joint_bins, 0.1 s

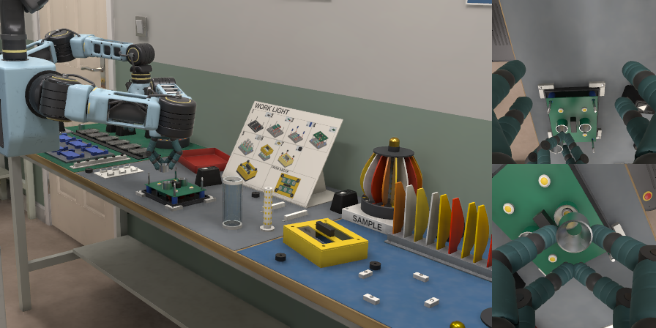R joints 79 44 -80 113 -97 96 100, 423 -136 106, -1 -1 -100, -85 53 0, 22, tips 19 -19 131, 19 20 131, -19 5 128, -19 -6 128. L joints 108 23 -99 95 -74 87 67, 457 43 187, 0 0 -100, 100 -4 0, 80, tips 19 48 131, 19 -48 131, -19 -48 131, -19 48 131. Torso joints 654. Base. Camera -566 -1697 604, 62 74 -26, 77 -64 2

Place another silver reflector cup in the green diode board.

126 125 124 125 125 124 123 18 128 128 128 128 128 128 128 128 128 128 128 128 128 128 128 128 128 128 128 184 128 128 128 128 128 128 128 128 128 128 128 128 128 128 128 128
